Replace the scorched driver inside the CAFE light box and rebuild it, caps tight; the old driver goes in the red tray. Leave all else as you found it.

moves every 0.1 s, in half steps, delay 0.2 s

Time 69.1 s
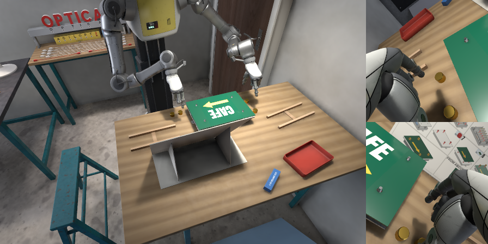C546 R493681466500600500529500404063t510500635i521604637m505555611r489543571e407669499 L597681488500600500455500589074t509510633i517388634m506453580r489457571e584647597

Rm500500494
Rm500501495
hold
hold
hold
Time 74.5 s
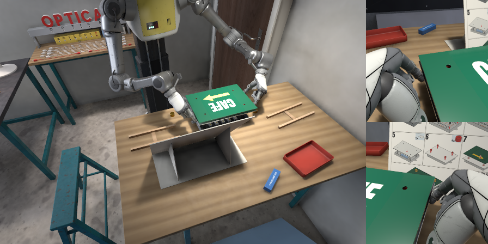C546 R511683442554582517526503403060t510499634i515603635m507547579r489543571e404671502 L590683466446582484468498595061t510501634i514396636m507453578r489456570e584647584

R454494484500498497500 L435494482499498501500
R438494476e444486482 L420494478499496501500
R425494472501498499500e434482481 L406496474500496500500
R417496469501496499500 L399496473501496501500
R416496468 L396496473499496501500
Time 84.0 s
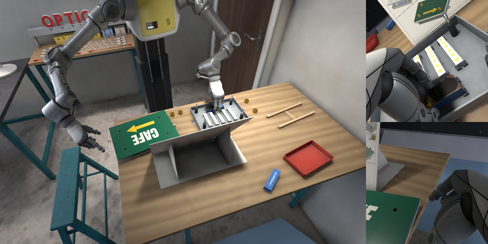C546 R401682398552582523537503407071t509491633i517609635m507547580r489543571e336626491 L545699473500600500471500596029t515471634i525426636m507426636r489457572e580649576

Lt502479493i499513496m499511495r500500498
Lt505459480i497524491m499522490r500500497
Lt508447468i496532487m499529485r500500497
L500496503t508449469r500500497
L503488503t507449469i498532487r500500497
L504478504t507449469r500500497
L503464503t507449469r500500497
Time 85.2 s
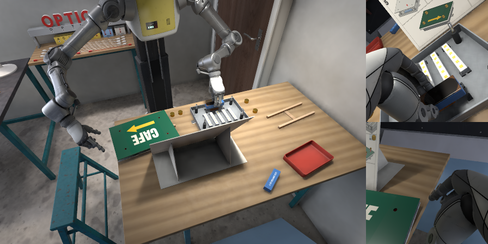C546 R401682398552582523537503407071t509491633i517609635m507547580r489543571e336626491 L545691473500600500471500596023t516468634i524429635m508429634r489456563e582647575

L572466500500490500500t502460481i498522492m500519492
L593488499500488500500t502461482i498521492r500498499
L602498499500486500500t502462482m500518492
L605498499500484500500t502462483i497520493
L603498497500484500500t501463483e521472516
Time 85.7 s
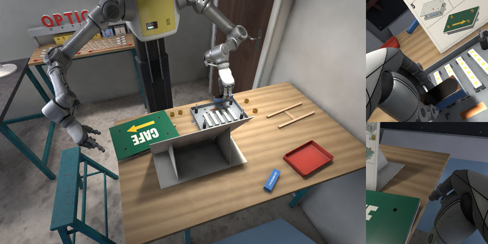C546 R401682398552582523537503407071t509491633i517609635m507547580r489543571e336626491 L559680472500600500465500594024t515468634i526429635m507428635r489454560e589639576

L602498499499486499500t502459480i497522492m498520491e520472512
L602498499499486499500t503458479i497523491e517476509
L603498500499484499500t503456477i497524490m498521490e514480506
L603498497499484499500t504455476i497525490m499522490
L603498497499486499500t504454475
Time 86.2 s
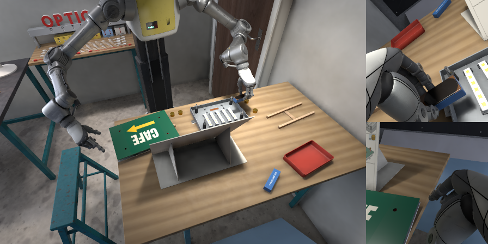C546 R401682398552582523537503407071t509491633i517609635m507547580r489543571e336626491 L586680471500600500452500588024t516468633i525429635m507428635r489453560e595632581

L599498499500486500500t504453475i497526490m500523490
L591498499500486500500t504453475m499523489
L572496500499490499500t504454475i496525490
L551496501499492499500t503456477i495523491m498522490
L525498503t503458479i495522492m499521491
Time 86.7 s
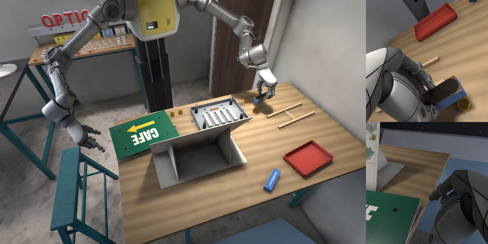C546 R401682398552582523537503407071t509491633i517609635m507547580r489543571e336626491 L613680470499600500441499581023t516468634i527430635m508428635r489453560e597627580

Lt502458480m499520491
L500498503t502458480
Lt502458479i498523491
Lt502458479i498524491 B501500499
Lt502458479m499521491 B506504492
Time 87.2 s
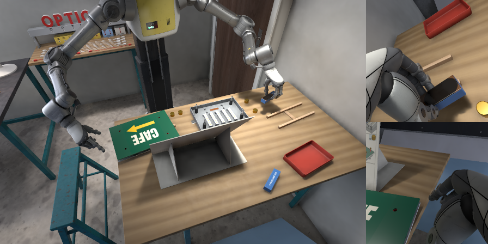C546 R401682398552582523537503407071t509491633i517609635m507547580r489543571e336626491 L620680470500600500438500579024t516468634i524429635m507428635r489453560e598626579

Lt502457479 B517511479
Lt502458479 B529518464
Lt502458479i497523491 B539524451
Lt502458480m499520491 B546528443
Lt502459480 B551530438
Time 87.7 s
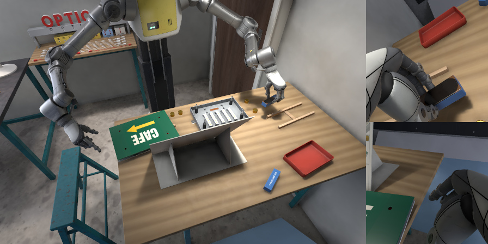C546 R396682398554582520532502405071t509491633i517609635m507547580r489543571e338626494 L619679457500600499443501582024t516468633i526429635m507428635r489453560e604626566

Lt502459480i496522492 B552530437
Lt502459480 B548528440
Lt502459480 B542524448
Lt502459480 B533520458
Lt502458479 B522514472
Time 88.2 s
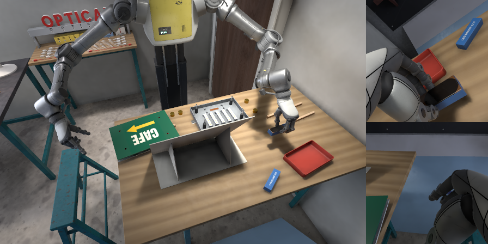C546 R383682396557582508510503401071t509491633i517609635m507547580r489543571e346626505 L613680404500600500462500593024t516468633i526429635m507428635r489453560e621626516

Lt502458479i497523491 B510506488
Lt502458479
Lt502458479
Lt502458479
Lt502458480
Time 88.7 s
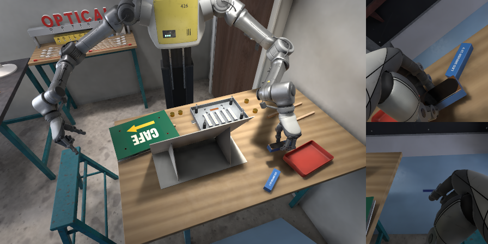C546 R377682397557582503501503400071t509491633i517609635m507547580r489543571e349626508 L607680385500600500471500596024t516468633i526429635m507428635r489453560e625626496

Lt502458480
Lt502458480
Lt502459480i496522492
Lt502459480
Lt502459480
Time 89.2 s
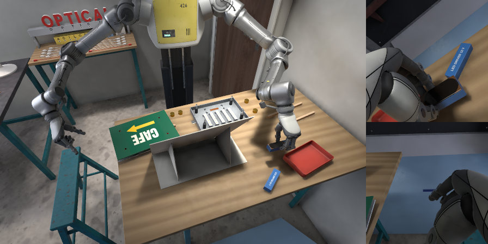C546 R376682397557582503501503400071t509491633i517609635m507547580r489543571e350626508 L606680385500600500471500596024t516468634i526429635m507428635r489453560e625626495

L504498502t502458479i497523491
L521500498500498500500t503457478i497524491m499521491
L545498494500496500500t503457478
L572498491500492500500t503456478
L595498489500490500500t503456478
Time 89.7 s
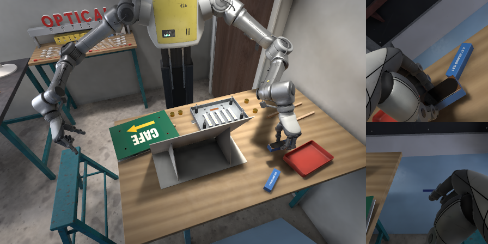C546 R376682397557582503501503400071t509491633i517609635m507547580r489543571e350626508 L608680385500600500470500595024t516468633i525429635m507428635r489453560e625626496

L605500487499490502500t502457478i498524491
L608502486498488499500t502457478
L588526490498488499500t502457479
L562556494498490499500t502458479i496523492
L532570497t502459480i496522492m498520491
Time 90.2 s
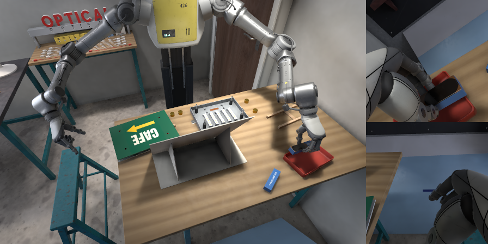C546 R376682397557582503501503400071t509491633i517609635m507547580r489543571e350626508 L632680381499600500462500593023t516468633i526429635m508428635r489453560e626622494

L511568501501496498500t502460480
L499552502t502460481e474520484
L497536501t501467486i498518494m498516494e482510487
L499516502t500487496i499507498m499506498
L498506504498500499500t500501500i499500500m501500500
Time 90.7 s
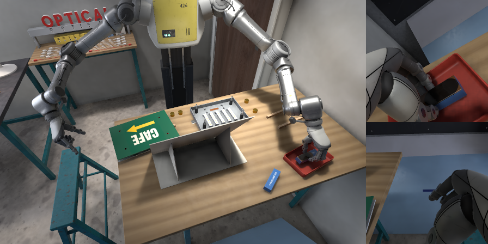C546 R376682397557582503501503400071t509491633i517609635m507547580r489543571e349626508 L641696380499600501457499590024t516468633i525429636m508428635r489453560e620628490

L500500504i500499500m501499500
Li500499500m500499500
Lt500499500i500499500
Lt500501500i500497500m500498500
Lt499504500i500496500m500495500r500501503
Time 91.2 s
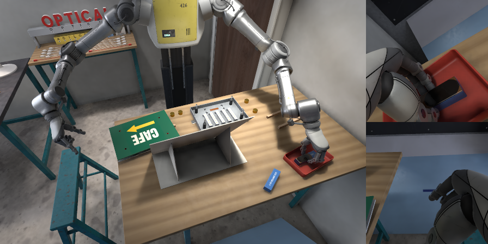C546 R376682397557582503501503400071t509491633i517609635m507547580r489543571e350626508 L641699380500600500457500590028t515471634i526427636m509426635r489453560e620628489

Lt499504500m499496500r500501505
Lt500502500i500499500m499499500r500501506
Li500501500m499502500r500501506
Lr500501505
Lr500502504
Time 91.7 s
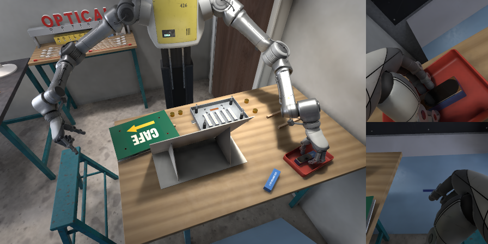C546 R376682397557582503501503400071t509491633i517609635m507547580r489543571e350626508 L641699380500600500457500590036t514475634i526423636m508422636r489454565e620628489

hold
Lr500501502
hold
L499498502e504484491
Le515466487
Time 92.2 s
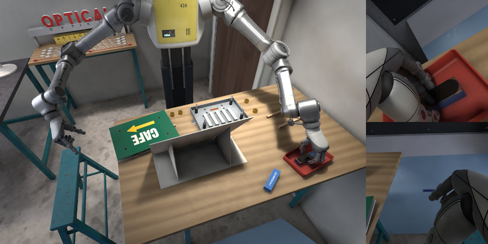C546 R376682397557582503501503400071t509491633i517609635m507547580r489543571e350626508 L641699380500600500457500590034t514475634i526424636m507424635r489457571e620628489

Le518456484
Le515454483
Le511454481
Le508456482
Le506456478
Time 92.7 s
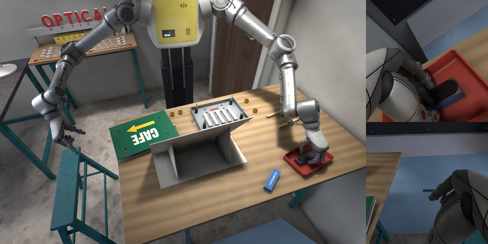C546 R376682397557582503501503400071t509491633i517609635m507547580r489543571e350626508 L641699380500600500457500590034t514475634i526424636m507424635r489457571e624620487

Le502458472
Le498460475
Le496464476
hold
hold
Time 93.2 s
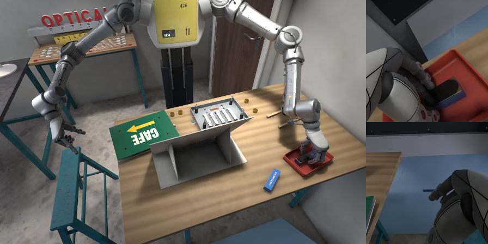C546 R376682397557582503501503400071t509491633i517609635m507547580r489543571e349626508 L641699380500600500457500590034t514475634i526424636m507424635r489457571e626608483

hold
L501494503i500499500
L501476503499498502500t499504500i500496500m500496500
L499454502498498504500
L490432498495494506500e517456506
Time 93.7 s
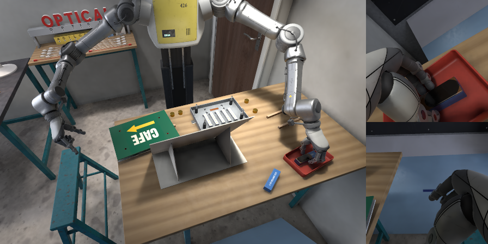C546 R376682397557582503501503400071t509491633i517609635m507547580r489543571e350626508 L641698380500600500457500590034t514475634i526424636m507424635r489457571e626605482

L471424491492492512500t500501500
L444448479491490516500
L419480465490488517500
L407500457490486517500
L406500455489486519500
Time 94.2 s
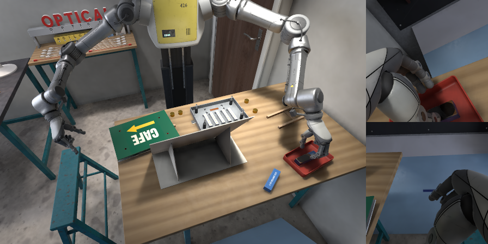C546 R376682397557582503501503400071t509491633i517609635m507547580r489543571e350626508 L632684376491599493451501587042t514478634i526421636m507420636r489457571e630597484

L406498457487488518500e466532469
L407500459487488518500e462534467
L412510462487486518500e457544469
L425524467490488517500
L454536481492492512500
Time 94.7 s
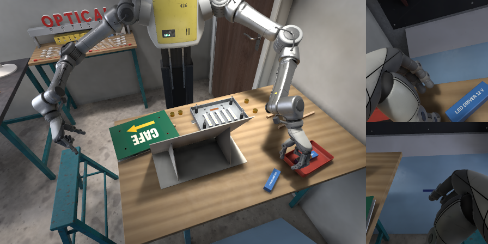C546 R376682397557582503501503400071t509491633i517609635m507547580r489543571e350626508 L606684363476595481440501580042t514478634i526421636m507420636r489457571e622605477

L483540494495496506500
L500526504
L502508505
hold
hold
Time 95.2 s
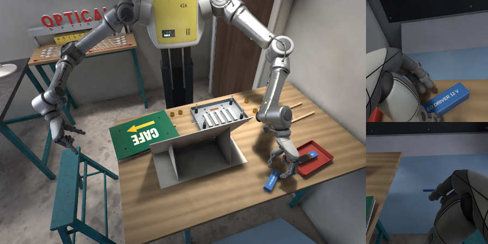C546 R376682397557582503501503400071t509491633i517609635m507547580r489543571e349626508 L598692359470592475436500577042t514478634i526421636m507420636r489457571e615616474

L492510490500498500500
L483522479
L481528478
L488526483
L494524493
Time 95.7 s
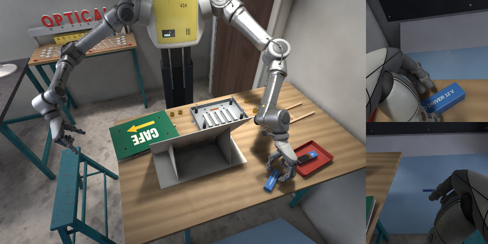C546 R376682397557582503501503400071t509491633i517609635m507547580r489543571e349626508 L595695356470592475435499576042t514478634i526421636m507420636r489457571e611618472

L499522502
L500514504
L501504503
hold
Lt500499501i500503500m500502500
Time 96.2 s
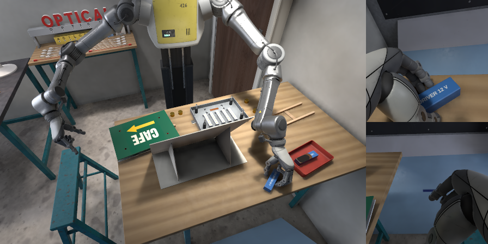C546 R376682397557582503501503400071t509491633i517609635m507547580r489543571e349626508 L594701354470592475435500576042t514478634i526421636m507420636r489457571e605622469

Lt501495501i500507500m500506500
Lt501492500i500510500m500509500
Li500507500
Lt501494500i500507500m500506500
Lt501489497i499507498m499504498r500500499
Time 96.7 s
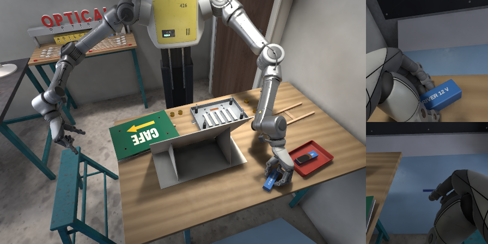C546 R376682397557582503501503400071t509491633i517609635m507547580r489543571e349626508 L594701354470592475435500576030t515473635i526427636m507427636r489457571e605622469

Lt504467488i497518494m499514494r500500497
Lt507449473i496528488m498523487
L501494503t508446468i495531486m499526486r500500497
L505476504t508446468i494533485m499528485r500500497
L513454506t508446469r500500497e524470500
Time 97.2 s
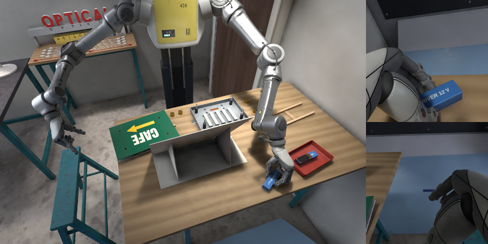C546 R376682397557582503501503400071t509491633i517609635m507547580r489543571e349626508 L594701354470592475435500576024t515470634i528430636m505431635r489457569e605623469

L520430509t507449472i491529487m502526487r500500497e538452504
L525416512t506455477i493526489m499522489r500499497e543444507
L524424511t504461483i493523491m500519492r500499497e534450507
L518444508t503469488i494519493m501515494r500499497e522464504
L509468504t502473491i496517494m501513495r500499497e509480500
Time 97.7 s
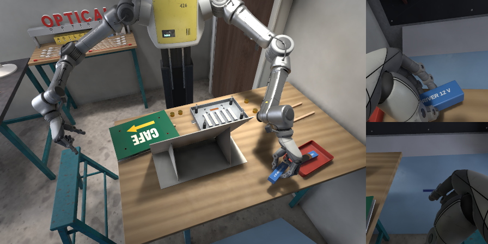C546 R376682397557582503501503400071t509491633i517609635m507547580r489543571e349626508 L598686356470592474435500576024t515470634i528430636m504430635r489456564e614614471

L505488503t502476492i497516495m500511495e500494496
Lt502475492m500512495r500499499e495500496
Lt503469489i497518494m500515494r500499499
Lt505458482i496524491m500520491 B499500501
Lt505454478i496526490m499522490 B494496508
